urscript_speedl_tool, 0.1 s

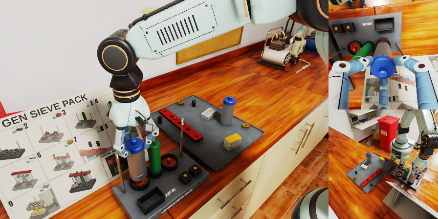R -87 378 405, 0 100 1, -100 0 -5, 43, tips 0 -30 146, 25 15 146, -25 15 146. Base. Camera 570, -1 55 83, 100 2 0

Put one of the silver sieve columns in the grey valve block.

speedl(in_tool([0.003, -0.005, 0.015, 0.00, 0.00, 0.00]), a=5)
rq_move(205)
set_thumb([0.000, 0.000, 0.000])
set_index([0.000, 0.000, 0.000])
set_middle([0.000, 0.000, 0.000])
set_base([0.000, 0.000, 0.00])
